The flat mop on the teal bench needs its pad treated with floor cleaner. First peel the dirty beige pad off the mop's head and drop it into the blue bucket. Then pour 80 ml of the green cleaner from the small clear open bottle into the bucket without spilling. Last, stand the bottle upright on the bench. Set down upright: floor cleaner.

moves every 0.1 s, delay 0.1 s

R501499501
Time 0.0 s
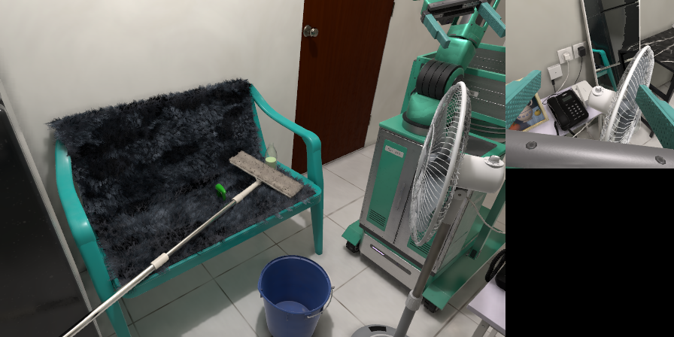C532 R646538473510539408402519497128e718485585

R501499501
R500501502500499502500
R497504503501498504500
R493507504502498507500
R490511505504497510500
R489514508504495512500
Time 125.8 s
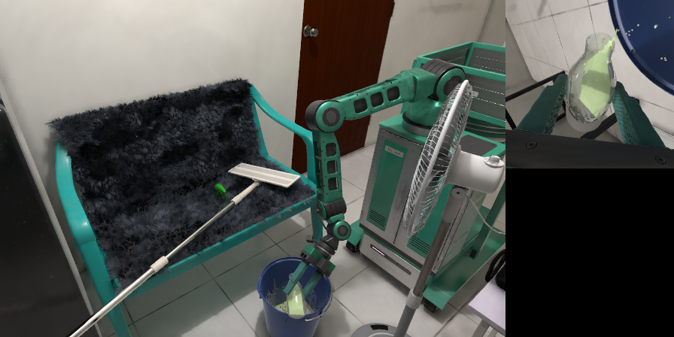C532 R540740434440558444564576510059e569604512

R500497500520482519500e515496465
hold
R500499501501499501500
hold
hold
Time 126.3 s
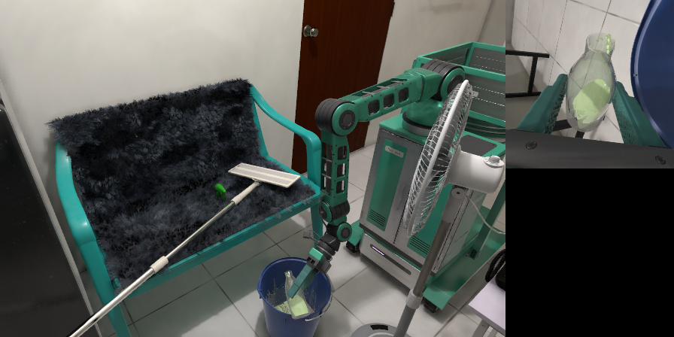C532 R540739434440558445536581546059e574598498

hold
hold
hold
hold
hold
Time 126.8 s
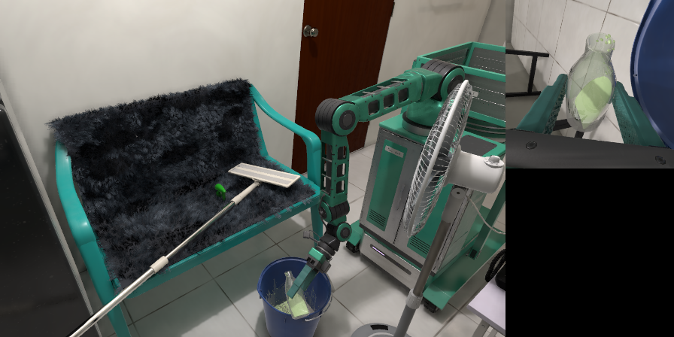C532 R540740434440558445536581546059e574598498

hold
hold
hold
hold
hold
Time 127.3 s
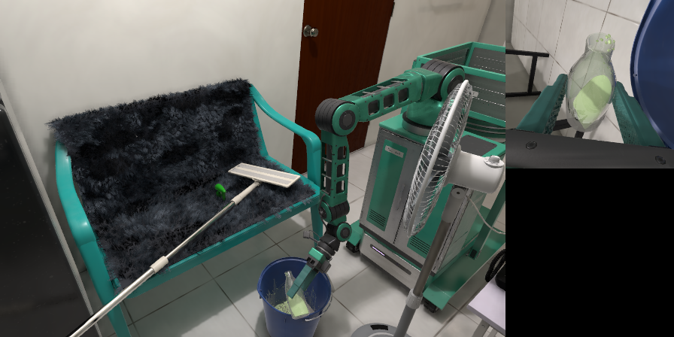C532 R540740434440558445536581546059e574598498

hold
hold
hold
hold
hold
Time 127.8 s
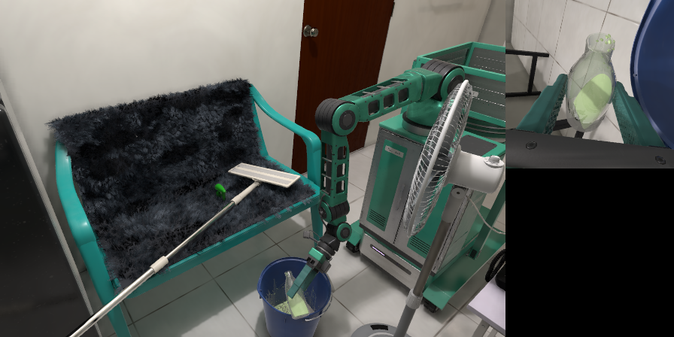C532 R540740434440558445536581546059e574598498

hold
hold
hold
hold
hold
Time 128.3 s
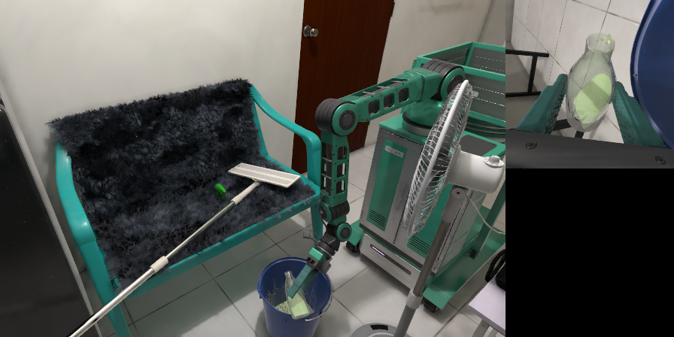C532 R540740434440558445536581546059e574598498

hold
hold
hold
hold
hold
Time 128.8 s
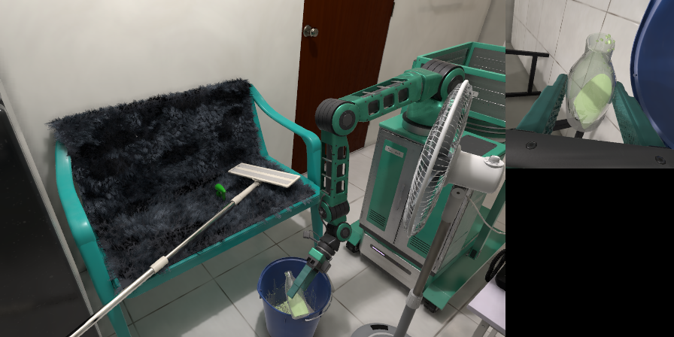C532 R540740434440558445536581546059e574598498

hold
hold
hold
hold
hold
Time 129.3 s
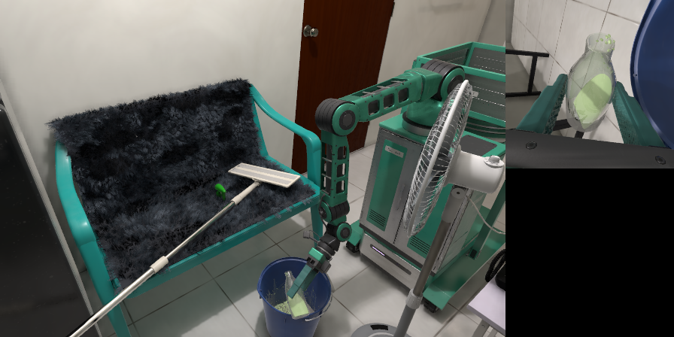C532 R540740434440558445536581546059e574598498

hold
hold
hold
hold
hold
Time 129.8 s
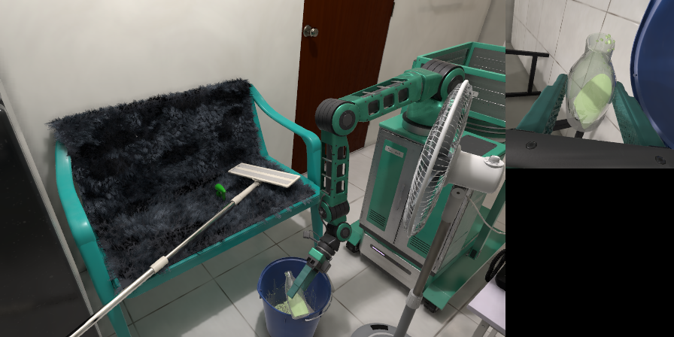C532 R540740434440558445536581546059e574598498

hold
hold
hold
hold
hold
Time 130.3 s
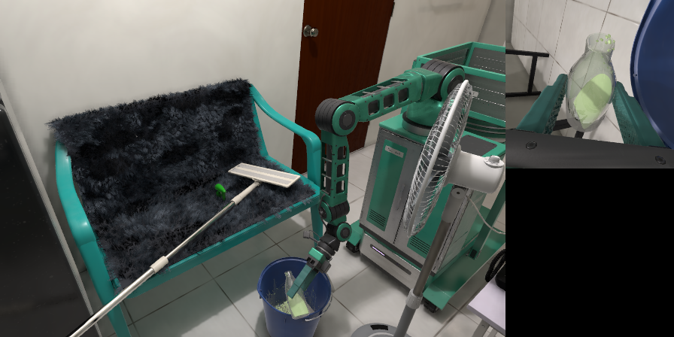C532 R540740434440558445536581546059e574598498

hold
hold
hold
hold
hold
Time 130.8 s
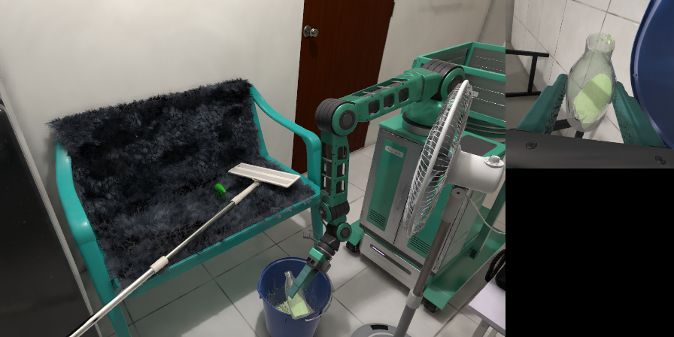C532 R540740434440558445536581546059e574598498

hold
hold
hold
hold
hold
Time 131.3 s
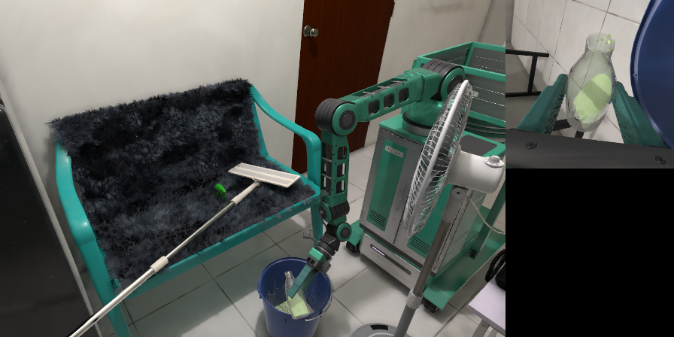C532 R540740434440558445536581546059e574598498

hold
R501498501501498502500
R501498501509491509500
R501498500518483517500
R501499499523478522500e524501461
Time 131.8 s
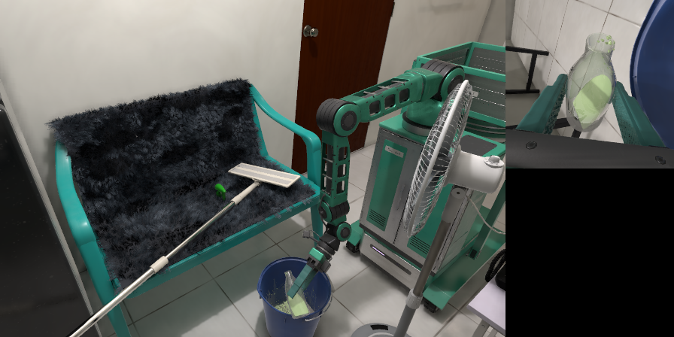C532 R539739434440557444529581551059e576597495

R501499500524477523500e526504463
R500498500524477523500e528506464
R500496501523479522500e527506467
R500491505517486513500
R501483509512494505500
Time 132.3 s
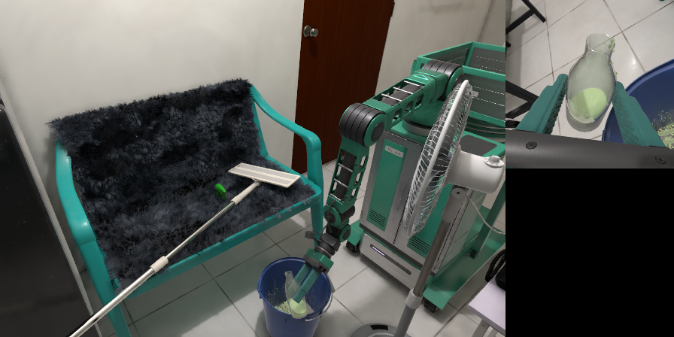C532 R539739434440557444474552581059e589595475

R499469516511499499500
R499459522514500498500e502449499
R498453530515501497500e504444502
R498455536514502498500e505448504
R497458542512504499500e505458505
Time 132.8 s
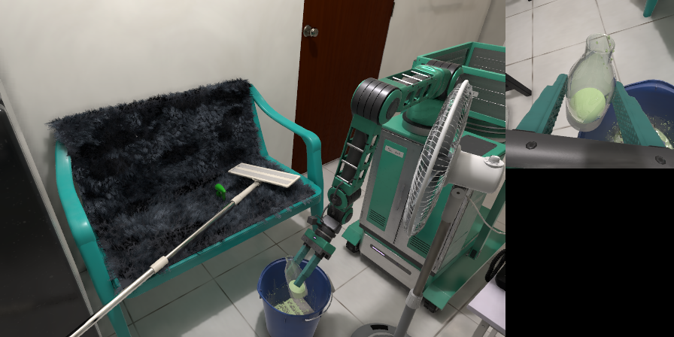C532 R539724443442568456468531590059e593572472

R496462547509507500500e503466508
R495465551507509501500e501473509
R494467553506509502500
R495467553506509502500
R495468552505509501500
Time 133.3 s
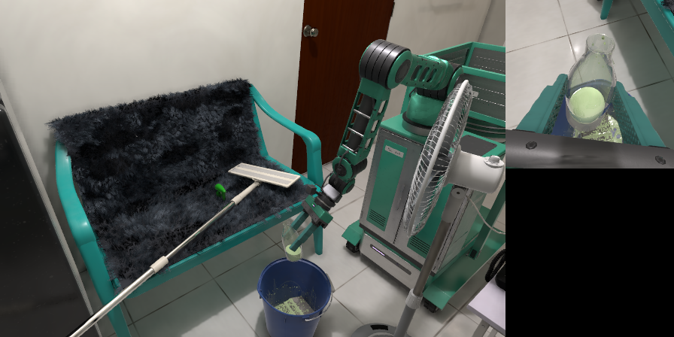C532 R537705467438574474478516596059e595550476

R495468553505509501500
R495469555505510502500
R496472554505510502500
R495473555505511503500
R495476556505512503500
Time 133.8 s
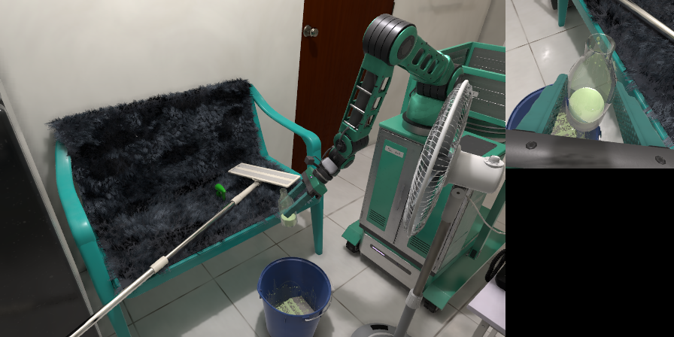C532 R534689494433574491494507600059e597536483

R495480556505513502500
R495482558504514502500e493501508
R495483559503515503500e491504508
R496486559503515503500
R496489560504516503500
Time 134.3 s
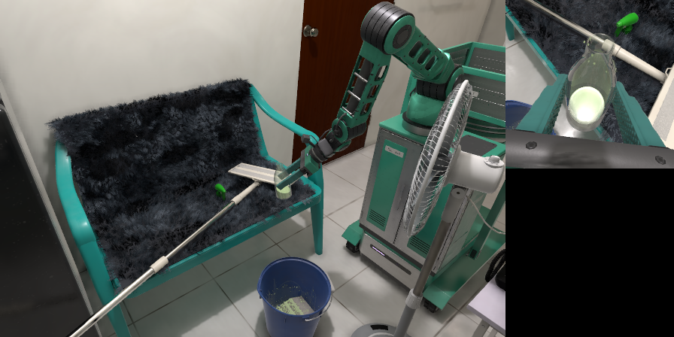C532 R532679524431571512517500599059e596531488

R496492562503517503500
R496493562503517504500
R497494563502518504500
R497495562502518504500
R497496563502519504500
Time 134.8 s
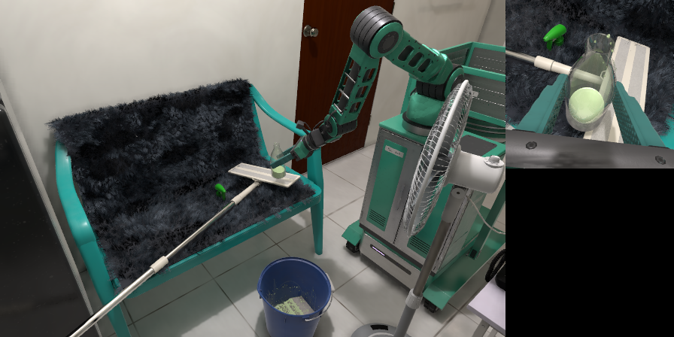C532 R529675555434566535545497589059e590535492

R497495562503519504500
R498495562503518504500
R498495561502518503500
R499499559502517503500
R498504554502515503500
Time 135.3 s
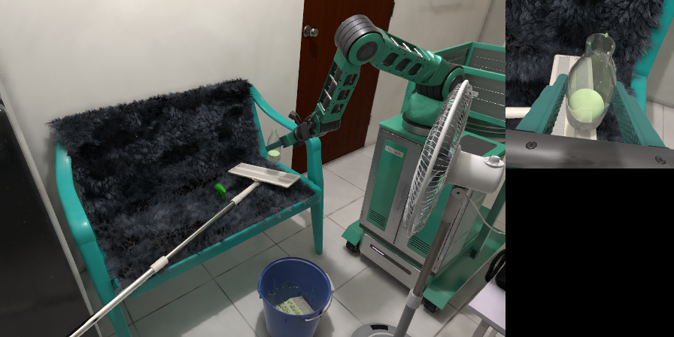C532 R528674587445560558572498570059e582541501

R499514544501511503500
R499523535501507502500
R499532525501503501500
R499537519e483547510
R500531512500500500500
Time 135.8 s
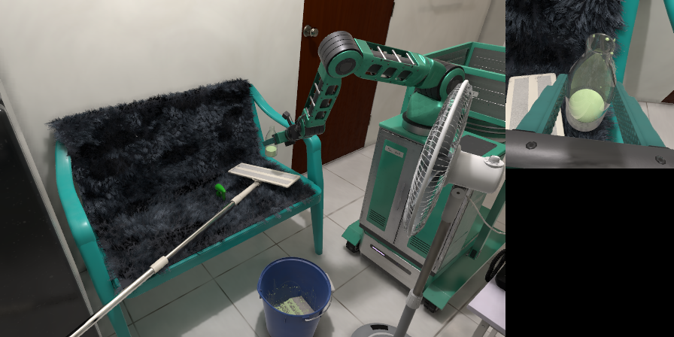C532 R527685609455557569583500555059e571560512

R501520508
R501508502
R501502502
hold
hold
